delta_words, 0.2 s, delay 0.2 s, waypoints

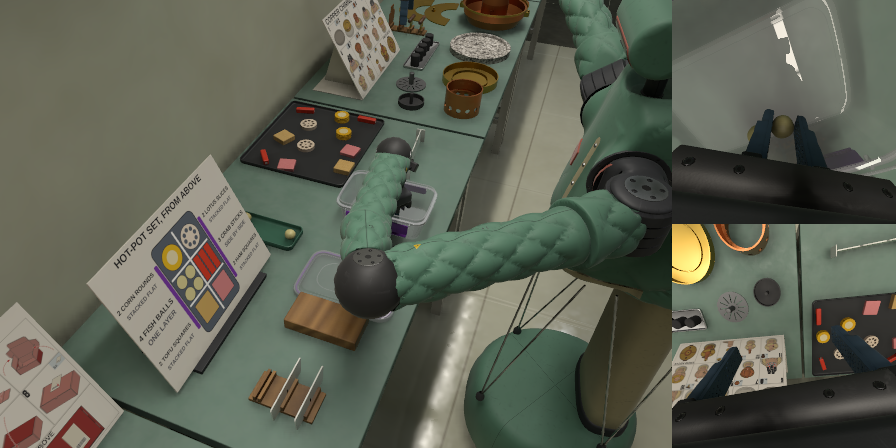R 212 705 1742, 0 100 0, -26 0 -97, 110. L 136 1018 1146, 0 100 0, 55 0 -84, 26. Base. Camera 1863, 0 67 74, 100 0 0

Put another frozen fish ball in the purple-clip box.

R down 1 away 1 tipaway 0 L right 0 tipaway 0 open 7 B500500500
